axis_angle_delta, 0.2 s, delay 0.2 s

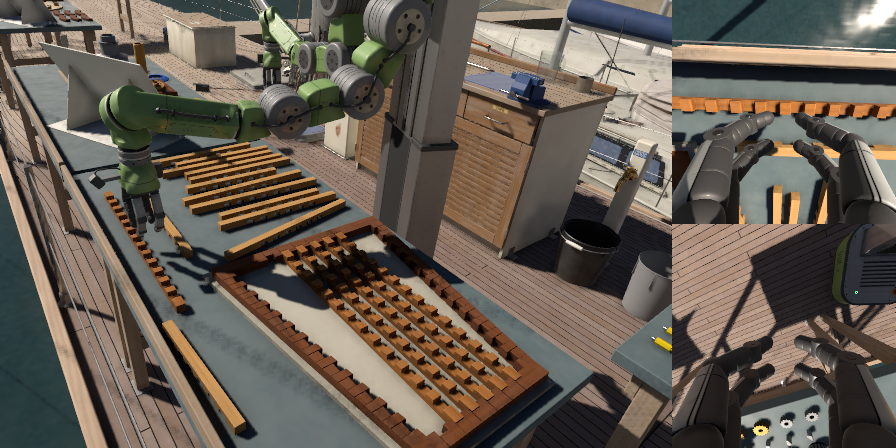R 215 -607 85, 0 0 -100, 0 100 0, 23, tips 18 -19 146, 18 19 146, -18 19 146, -18 -19 146. L 634 270 63, 0 0 -100, 36 -93 0, 23, tips 18 20 147, 18 -19 147, -18 -19 147, -18 19 146. Base. Camera 523 1213 633, -27 -81 -52, -96 28 7

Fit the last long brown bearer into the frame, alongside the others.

right position: 0.0 0.0 0.0; gripper: 2.3; thumb: 0.0 0.0 0.1; index: 0.0 0.0 0.0; middle: 0.0 0.0 0.0; ring: 0.0 0.0 0.0
left position: 0.9 -1.3 0.5; rotation: -0.01 0.00 1.00 25.7; gripper: 2.3; thumb: 0.0 0.0 0.0; index: 0.0 0.0 0.0; middle: 0.0 0.0 0.0; ring: 0.0 0.0 0.0
base: 0.0 0.0 0.0
